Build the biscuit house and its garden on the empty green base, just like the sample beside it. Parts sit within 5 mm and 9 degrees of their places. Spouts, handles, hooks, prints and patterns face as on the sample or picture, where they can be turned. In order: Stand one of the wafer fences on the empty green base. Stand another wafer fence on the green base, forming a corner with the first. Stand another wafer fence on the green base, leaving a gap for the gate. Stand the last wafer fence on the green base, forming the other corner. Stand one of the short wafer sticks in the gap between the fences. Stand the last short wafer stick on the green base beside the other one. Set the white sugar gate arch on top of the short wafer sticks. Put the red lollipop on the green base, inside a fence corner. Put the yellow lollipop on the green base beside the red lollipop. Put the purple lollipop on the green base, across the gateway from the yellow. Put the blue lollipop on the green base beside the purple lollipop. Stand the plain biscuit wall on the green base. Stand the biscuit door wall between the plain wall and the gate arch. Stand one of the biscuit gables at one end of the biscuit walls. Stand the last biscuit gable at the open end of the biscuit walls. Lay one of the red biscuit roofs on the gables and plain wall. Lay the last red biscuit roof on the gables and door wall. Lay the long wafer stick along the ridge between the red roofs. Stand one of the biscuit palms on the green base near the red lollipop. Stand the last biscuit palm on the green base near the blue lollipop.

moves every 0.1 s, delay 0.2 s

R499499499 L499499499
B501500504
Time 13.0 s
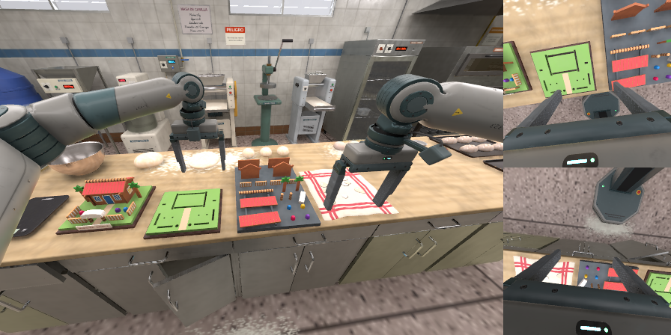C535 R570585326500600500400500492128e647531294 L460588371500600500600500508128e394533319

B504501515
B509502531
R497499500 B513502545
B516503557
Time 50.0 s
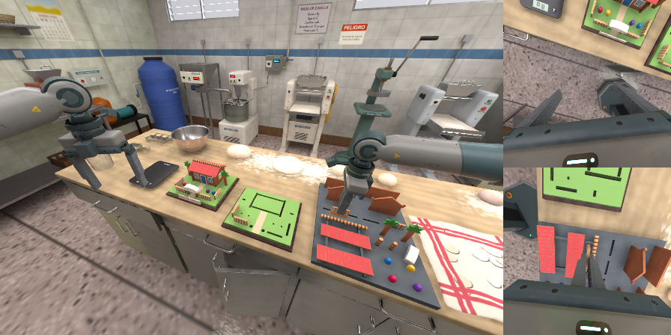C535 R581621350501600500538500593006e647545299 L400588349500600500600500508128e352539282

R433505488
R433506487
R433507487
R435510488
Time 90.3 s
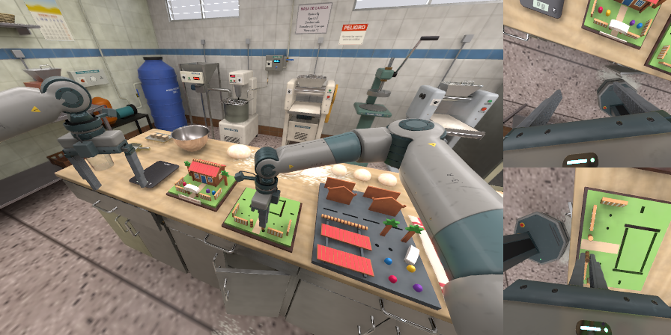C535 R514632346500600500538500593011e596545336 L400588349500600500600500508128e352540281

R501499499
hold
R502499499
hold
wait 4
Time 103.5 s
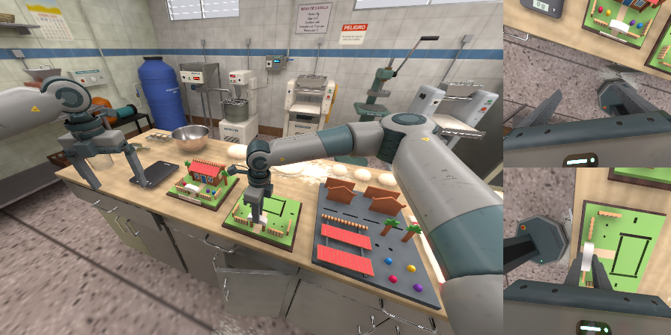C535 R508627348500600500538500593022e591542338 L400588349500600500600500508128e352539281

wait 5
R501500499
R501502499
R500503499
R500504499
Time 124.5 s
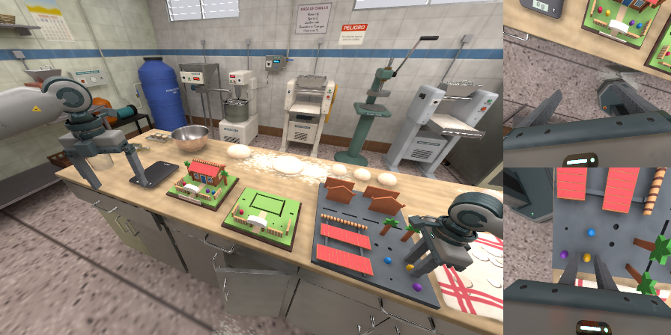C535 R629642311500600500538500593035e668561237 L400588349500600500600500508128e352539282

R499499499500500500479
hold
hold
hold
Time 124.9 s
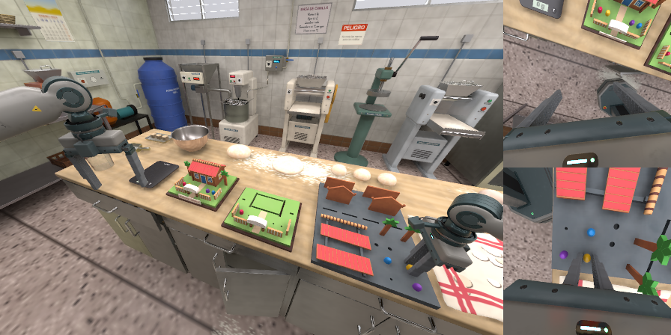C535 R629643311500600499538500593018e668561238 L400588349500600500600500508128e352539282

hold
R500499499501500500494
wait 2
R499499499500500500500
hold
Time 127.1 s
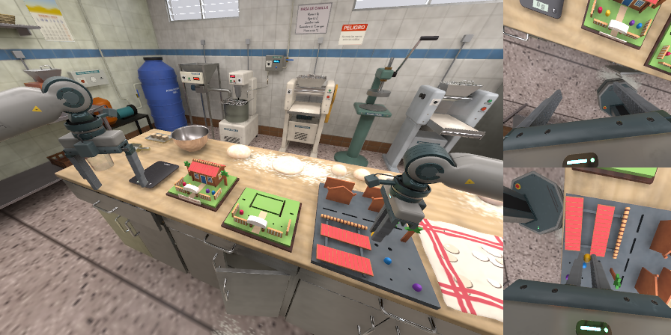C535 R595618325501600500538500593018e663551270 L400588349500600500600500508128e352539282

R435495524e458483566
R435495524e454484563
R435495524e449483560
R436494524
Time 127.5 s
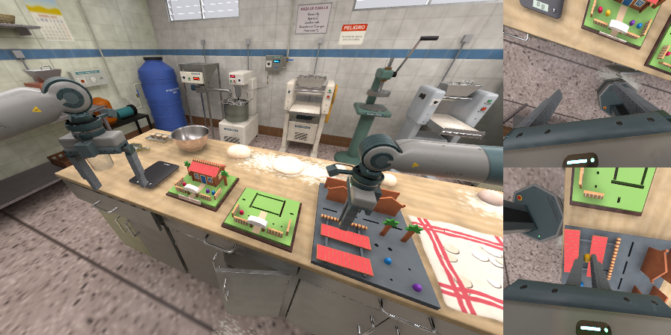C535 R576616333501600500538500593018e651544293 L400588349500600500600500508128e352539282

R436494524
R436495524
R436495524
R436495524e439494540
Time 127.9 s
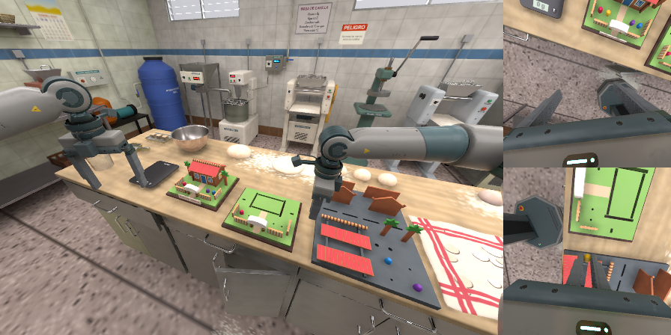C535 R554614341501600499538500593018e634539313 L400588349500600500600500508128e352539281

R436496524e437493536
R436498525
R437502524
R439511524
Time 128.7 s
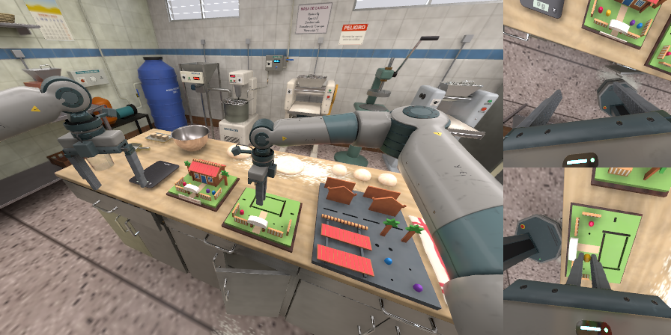C535 R509617360501600499538501592018e593538337 L400588349500600500600500508128e352539281

R487542505e483526506
R496532502e492518503
R499522500
R501512499
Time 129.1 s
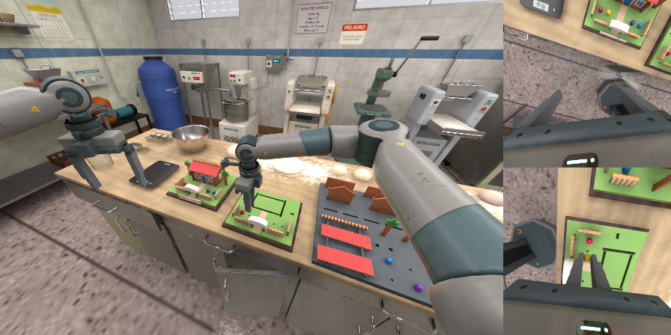C535 R501632363500600499538500593018e581547340 L401588349500600500600500508128e352539281

hold
hold
hold
hold
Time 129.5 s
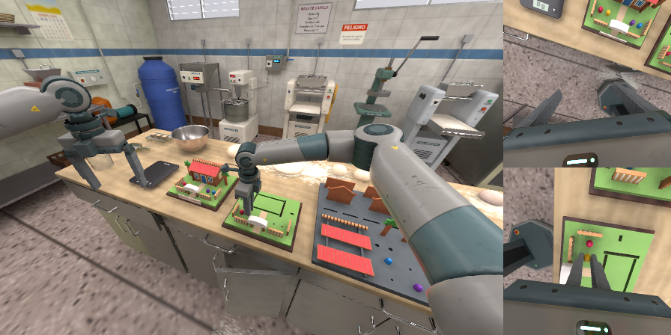C535 R500636363500600500538500593018e580550341 L401588349500600500600500508128e352539281

hold
R502499499
R503499499
hold
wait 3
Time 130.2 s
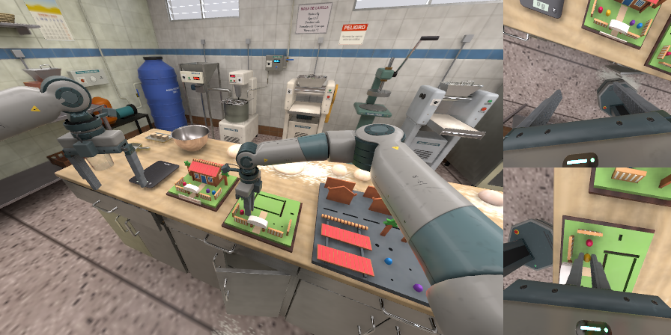C535 R501636363500600500538500593018e581550341 L400588349500600500600500508128e352539281

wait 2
R501500500
R501502500
R501504499
R501505499
R501505499
R501505499
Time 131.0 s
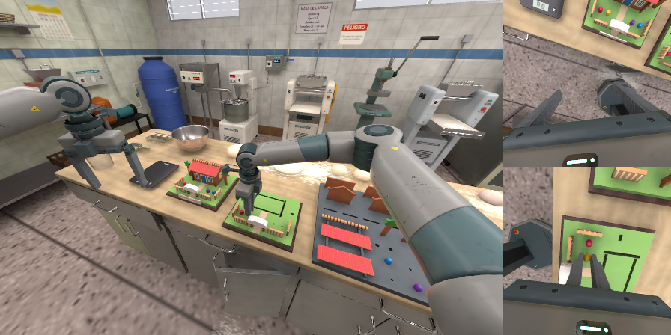C535 R501637363500600500538500593018e581550341 L400588349500600500600500508128e352539281

R501505499
R501505499
R501505499
R501505499
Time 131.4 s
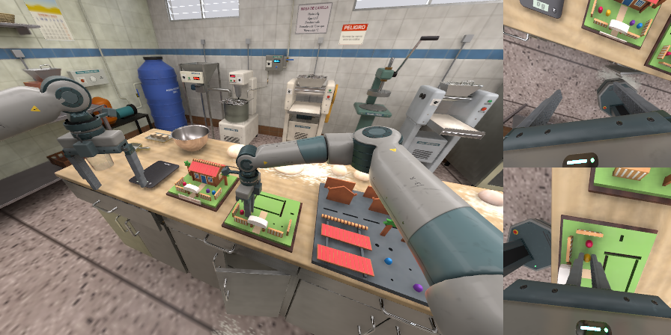C535 R501639363500600500538500593018e581551341 L400588349500600500600500508128e352539281

R501504499
hold
hold
hold
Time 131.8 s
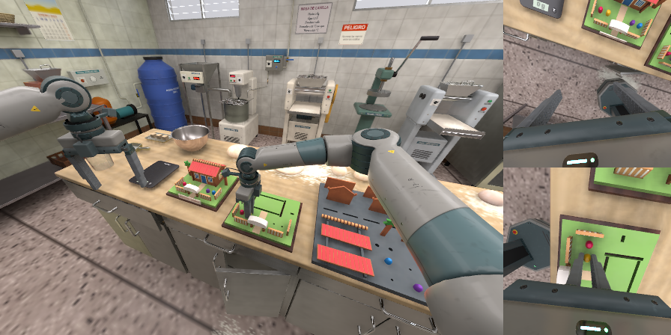C535 R501641363500600500538500593018e580553341 L400588349500600500600500508128e352539281

R501499499500501500510
hold
hold
hold
hold
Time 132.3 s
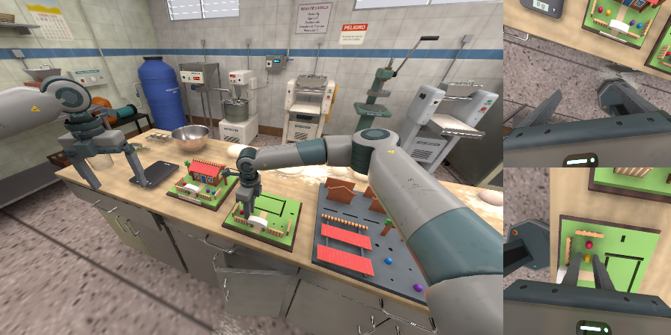C535 R501641363500600500539500592028e580553341 L400588349500600500600500508128e352539281

hold
R501493499
R501485499
R502473499
R503463498
R506454496
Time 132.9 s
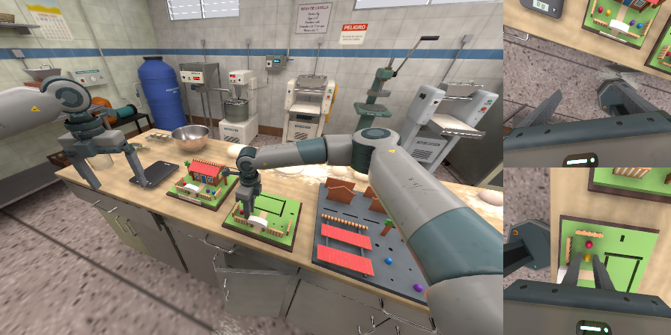C535 R501639363500600500539500592028e580552341 L400588349500600500600500508128e352539281

R509449494
R517452490
R524457486
R535471482e534481488
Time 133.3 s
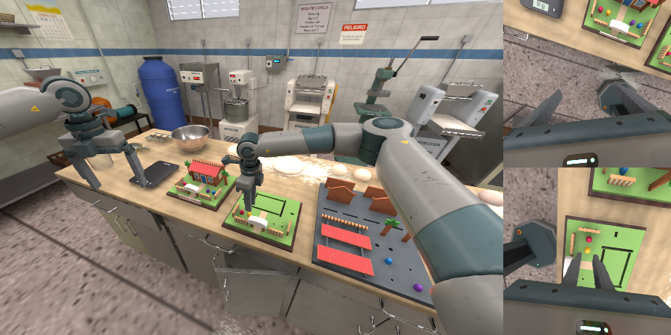C535 R502626363500600500539500592028e583544340 L401588349500600500600500508128e352539281

R543484478
R552497473
R557504469
R560508467
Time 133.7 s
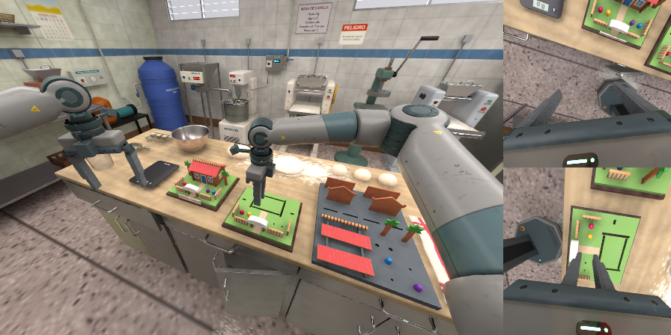C535 R512614357500600500539500592028e594537336 L401588349500600500600500508128e352539281

R561510467499499500507
R561510467e557507468
R561510467
R561509467
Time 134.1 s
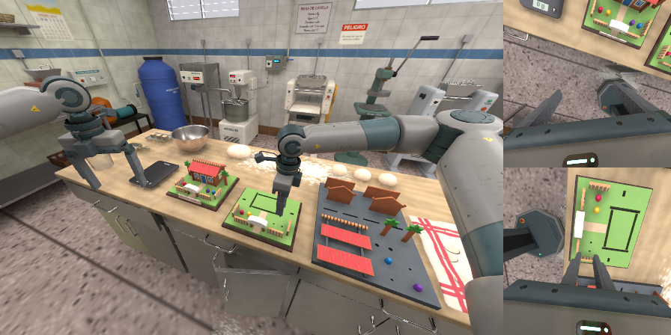C535 R531616347500600500538500592035e613538328 L400588349500600500600500508128e352539281

R561509467
R561509467
R561509468e552512447
R560510467
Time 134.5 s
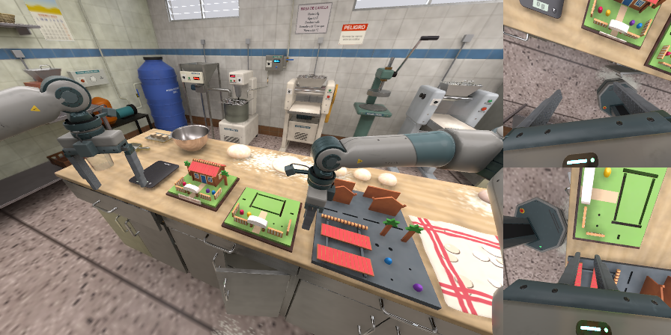C535 R552620336499600500538500593035e633541314 L400588349500600500600500508128e352539281

R560509467
R560509467
R560509467
R560510467
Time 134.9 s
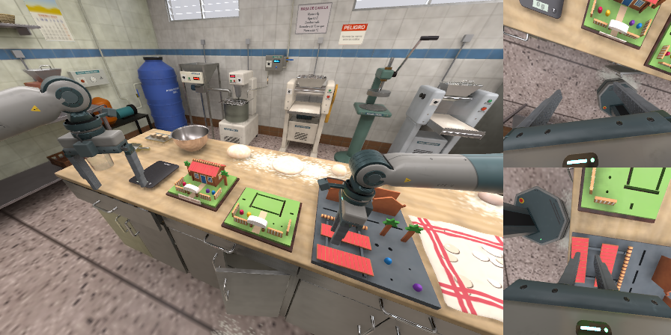C535 R572623325499600500538500593035e651546294 L400588349500600500600500508128e352539281

R560510467
R560509467
R560509468
R558509468
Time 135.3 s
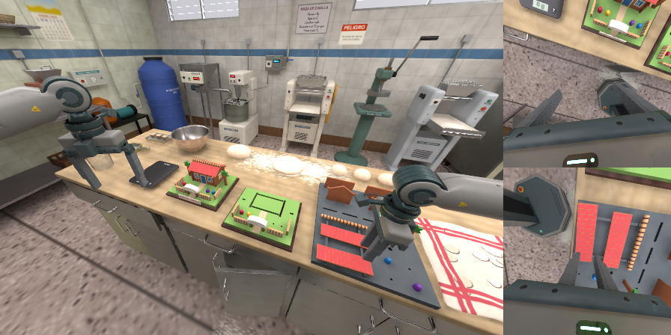C535 R592627315499600500538501593035e664553268 L400588349500600500600500508128e352539282

R556510470e506518426
R549511473e502518436
R539513478e499513452
R526513485e498507471
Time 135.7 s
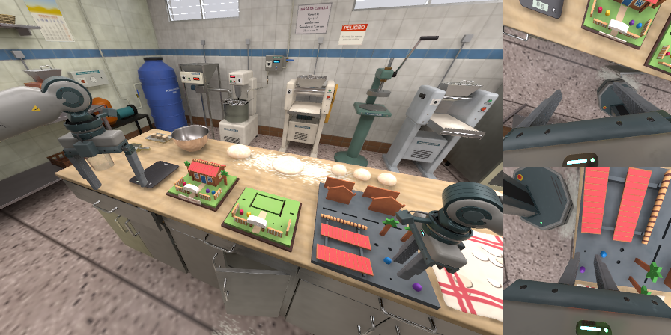C535 R610630306499600500538501593035e668560240 L400588349500600500600500508128e352539282

R515512491
hold
R502503498
hold
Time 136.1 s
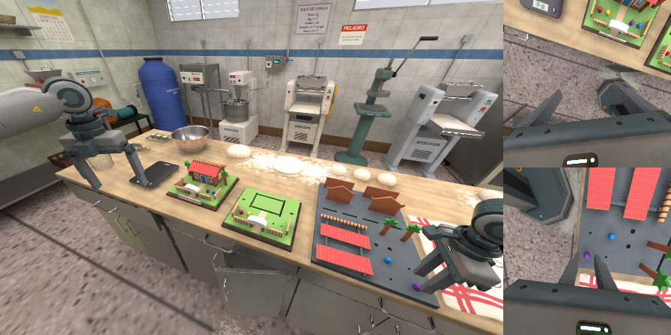C535 R623635299499600499538501593035e668564227 L400588350500600500600500508128e352539282

hold
hold
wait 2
R498499499
hold
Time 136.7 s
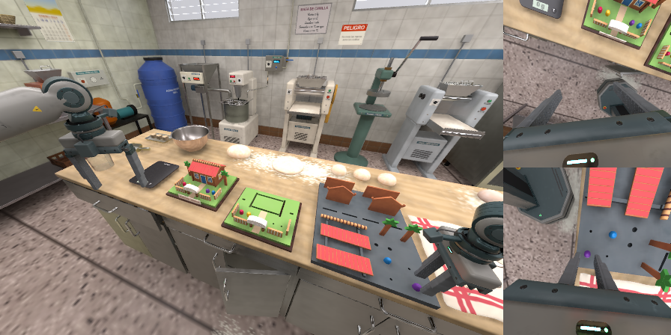C535 R624636298500600499538501593035e668564226 L400588349500600500600500508128e352539282

R498499499
hold
hold
hold
hold
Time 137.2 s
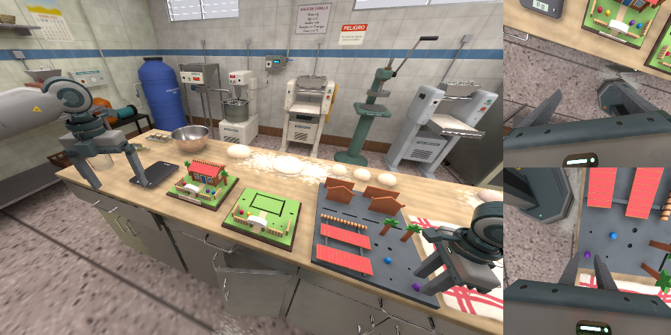C535 R623636298500600499538501593035e668563226 L400588349500600500600500508128e352539282

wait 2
R500503499
R500508499
R500513499
R500516499
R500514499
R500511499
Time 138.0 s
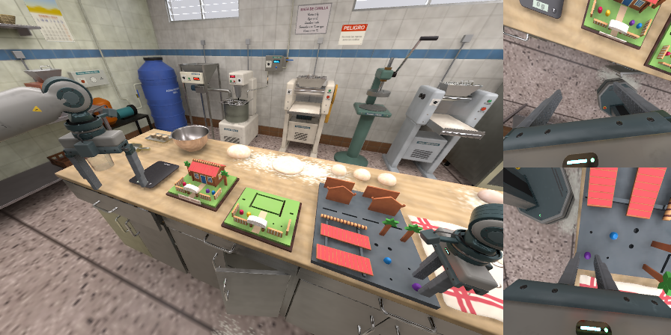C535 R623638298500600499538501593035e668563227 L400588349500600500600500508128e352539282

hold
hold
hold
R500499499501500500479
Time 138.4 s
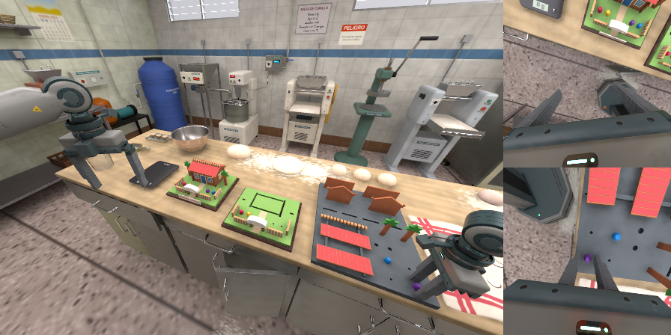C535 R623643298500600499538501593035e668563227 L400588349500600500600500508128e352539282

hold
hold
hold
R499499499500500500494
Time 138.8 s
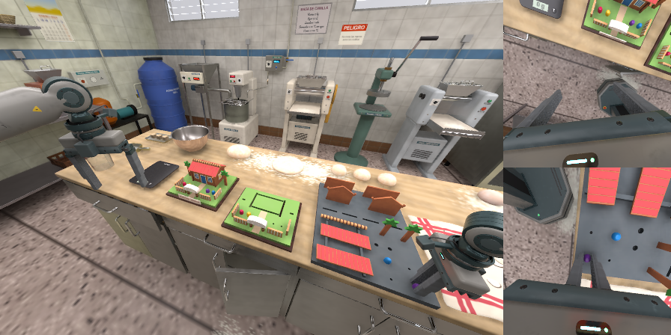C535 R623643298500600500538500593018e668563227 L400588349500600500600500508128e352539282

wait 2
R500494499
R500488499
R499478500
R495470501e500501505
R486461506e501500517
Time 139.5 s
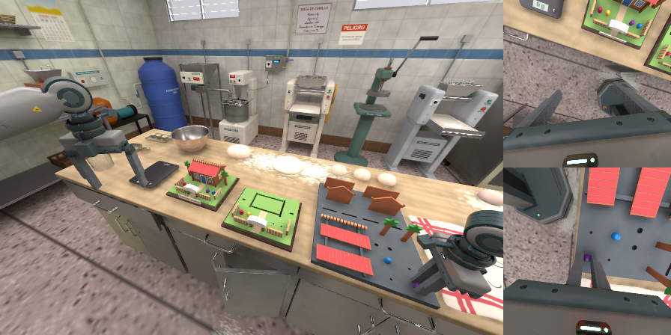C535 R623641298500600500538500593018e668563226 L400588349500600500600500508128e352539282

R475456512
R463458520
R453463525
R446471529
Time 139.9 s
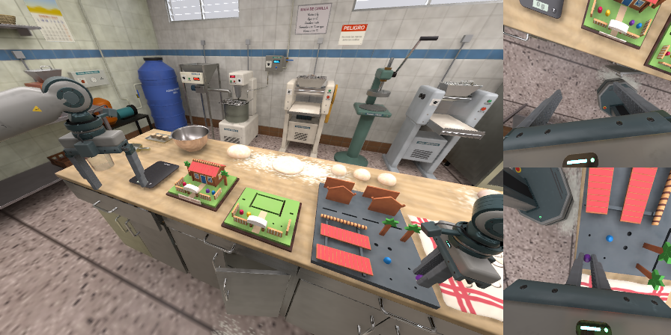C535 R619630300500600501538500593018e668563230 L400588350500600500600500508128e352539282

R442477530
R440483531
R439487532
R439491532e468473581
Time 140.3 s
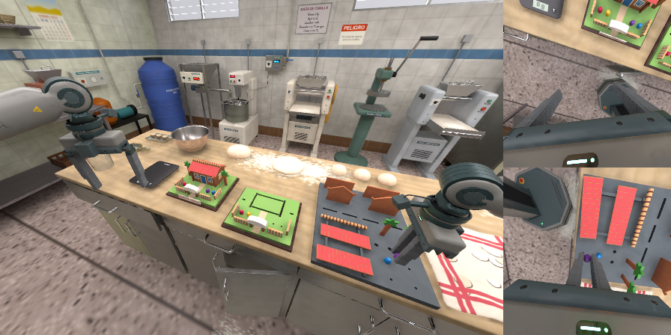C535 R603619310501600500538500593018e667555254 L400588349500600500600500508128e352539282

R439494532e462474578
R438496532e457478575
R438499532e455484570
R439502532e450488566
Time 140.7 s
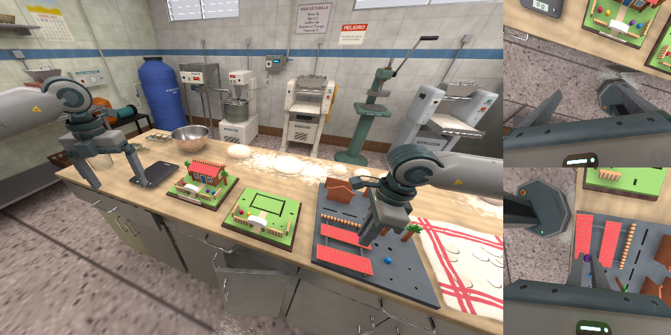C535 R585616320500600500538500593018e657546282 L400588349500600500600500508128e352539282

R439505532
R440508532
R439510532
R440514532
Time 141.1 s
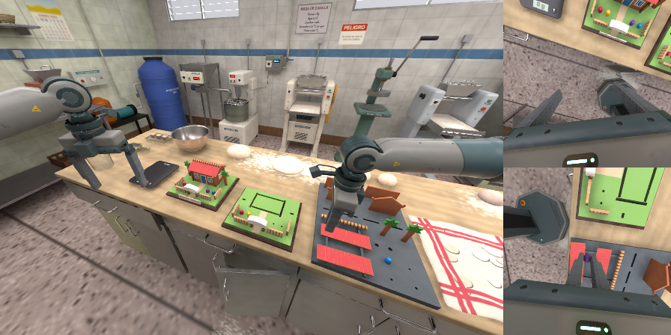C535 R562616332501600499538500593018e642541305 L400588349500600500600500508128e352539282

R442517531e444506543
R445523529e445510538
R450528527e447515533
R460532522e458518525
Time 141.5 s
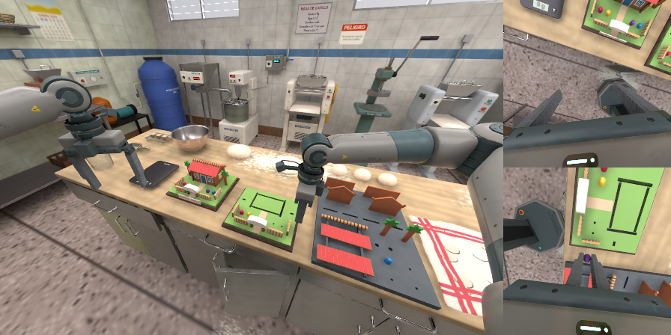C535 R541621344500600499538500593018e623542323 L400588349500600500600500508128e352539281

R472533515
R486528509
R495520503
R499511501
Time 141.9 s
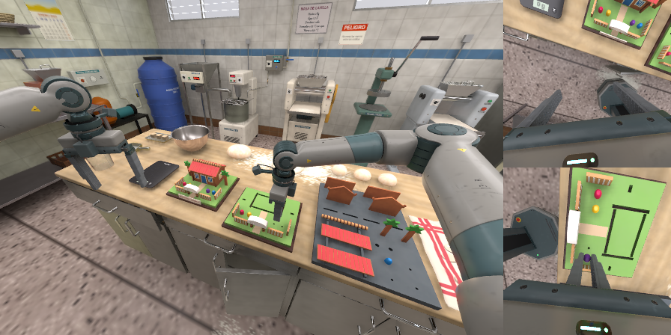C535 R527631352501600499538500593018e608547332 L400588349500600500600500508128e352539281

hold
R501501499
hold
hold
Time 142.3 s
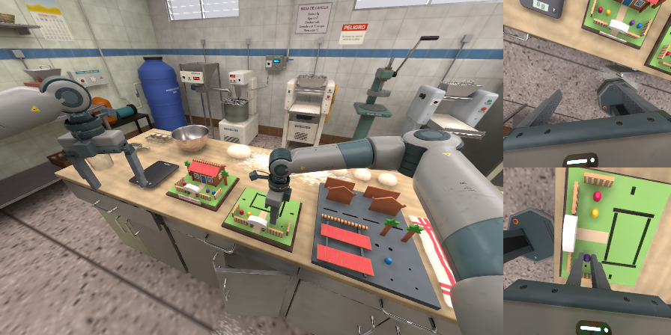C535 R524636353500600500538500593018e605550333 L400588349500600500600500508128e352539281

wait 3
R502499499
hold
R502499499
hold
hold
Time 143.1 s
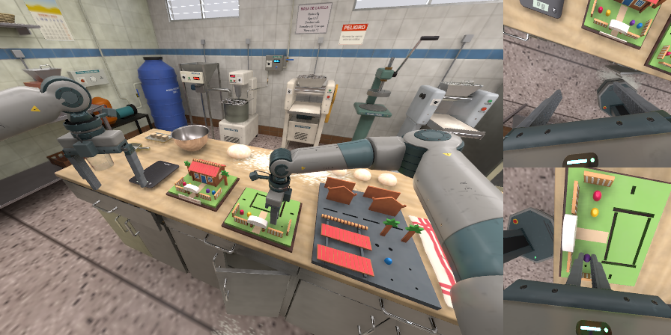C535 R525636353500600500538500593018e606550333 L400588349500600500600500508128e352539281

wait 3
R501500499
R501502499
R501504499
R501505499
R501505499
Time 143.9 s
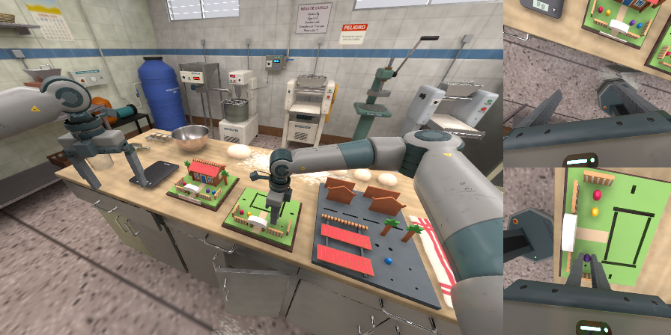C535 R525637353500600500538500593018e606550333 L400588349500600500600500508128e352539281

R501505499
R501505499
R501506499
R501506499
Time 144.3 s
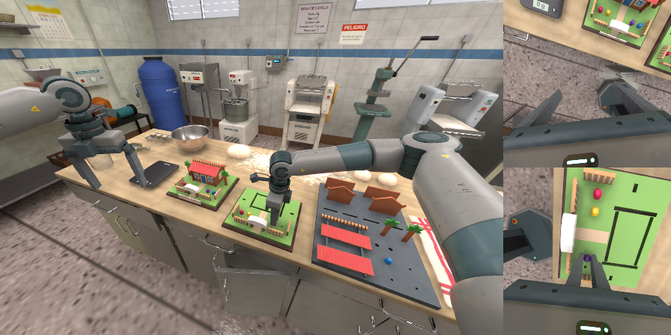C535 R525639353500600500538500593018e606552333 L400588349500600500600500508128e352539281

R501505499
R501504499
R501502499500501500500
hold
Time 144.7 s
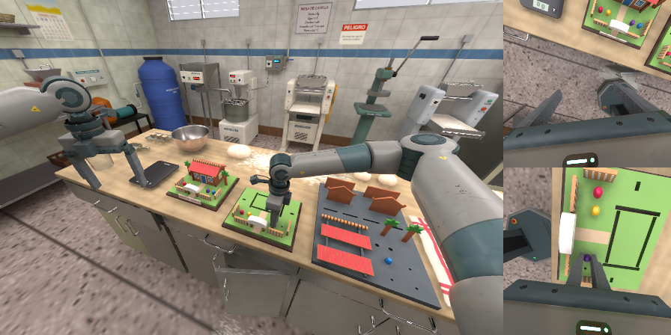C535 R525641353500600500538500593018e606553333 L400588349500600500600500508128e352539281

hold
hold
R501499499
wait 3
R501499499500500500510
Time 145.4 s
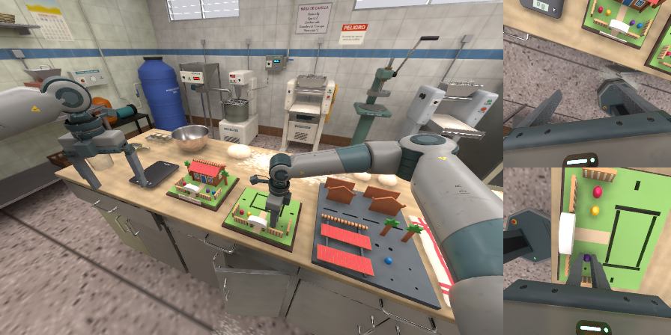C535 R525641353500600500539500592018e606553333 L400588349500600500600500508128e352539281

hold
hold
hold
hold
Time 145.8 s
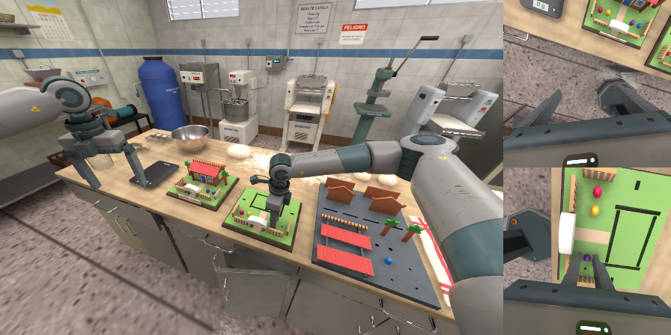C535 R525641353500600500539500592028e606553333 L400588349500600500600500508128e352539281

hold
R501494499
R501487499
R504474498
R508464496
R519459491
R531460486
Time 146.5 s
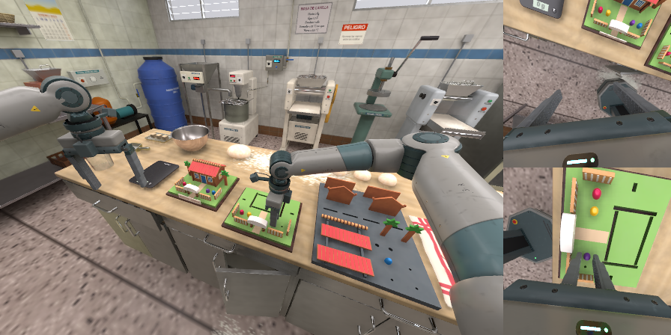C535 R525637353500600500539500592028e606551333 L400588349500600500600500508128e352539281

R546468481
R556476477500500500507e550488467
R562485475e555493461
R564492474e555499457
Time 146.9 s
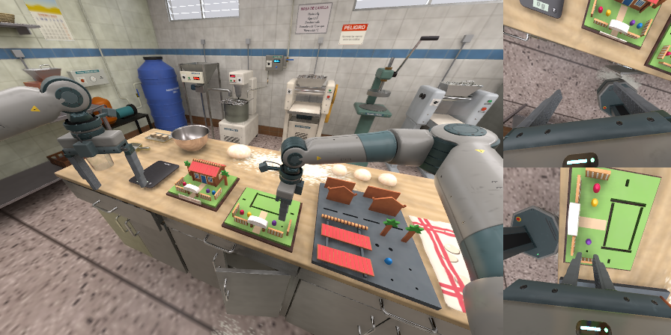C535 R534624349500600500539500592028e616544327 L400588349500600500600500508128e352539281

R564498473e553506454
R564502473e552509450
R564505473e550511446
R563507474e547512443
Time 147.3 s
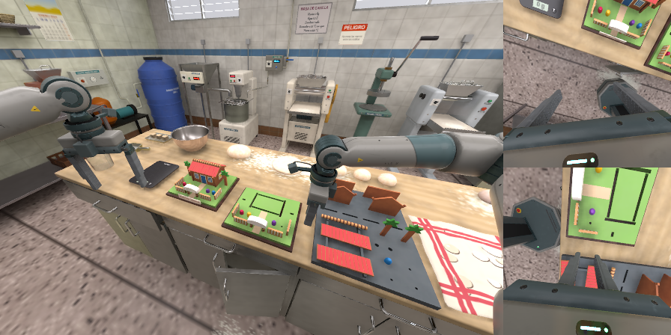C535 R555621341499600501539500592035e635543313 L400588349500600500600500508128e352539281

R563510474
R563512474499499499500
R563514473
R562515473
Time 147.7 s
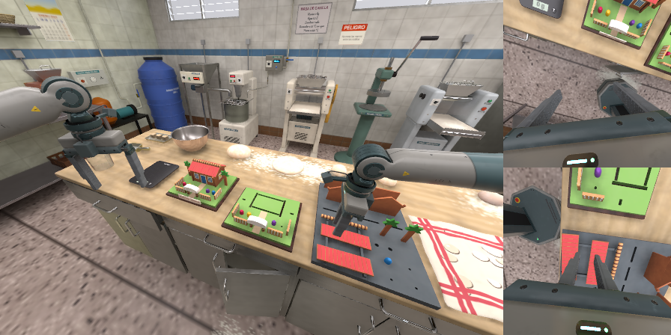C535 R576623333499600501539500592035e652547293 L400588349500600500600500508128e352539281

R560516474
R557517476
R550517479
R541516483
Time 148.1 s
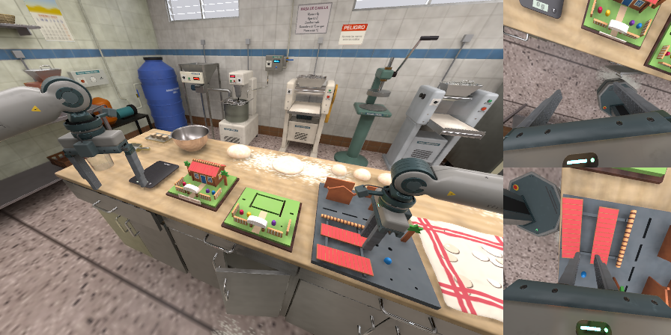C535 R597628324500600500538500593035e663554270 L400588349500600500600500508128e352539282

R528514488
R518511492
R509506496
hold
